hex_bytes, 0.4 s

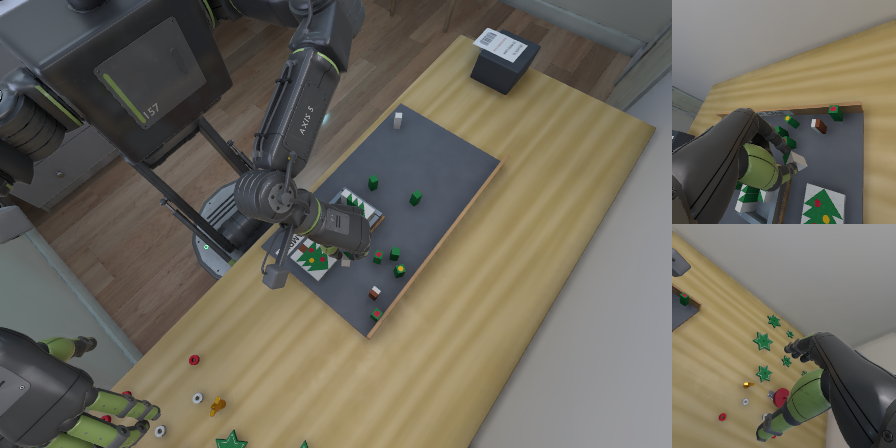R -267 398 -16, 0 100 0, 77 0 -64, 96, tips 15 -12 123, 21 106 124, 4 106 125, -13 107 122, -28 104 102. L -3 565 183, 0 100 0, -100 0 5, 4, tips 15 -33 125, 16 -60 126, 6 -44 68, -10 -41 61, -21 -40 55. Base. Camera 672, -4 92 40, 100 4 0

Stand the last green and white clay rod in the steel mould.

7FD80380480080080000080080080080080080080080080080080080080080080051B88779D7DE80B169FFF800800800800800800800800800800800800800800800800800800
